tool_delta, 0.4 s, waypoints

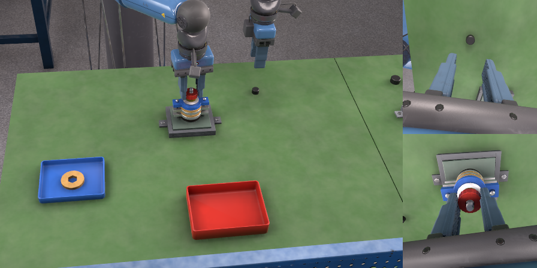R 9 950 1120, 0 100 0, -97 0 -25, 32. L 186 937 1252, 0 100 0, 12 0 -99, 40. Base. Camera 1059, 3 70 71, 100 -4 0

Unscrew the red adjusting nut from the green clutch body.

R499500500500500470510 L500500500 B500500500
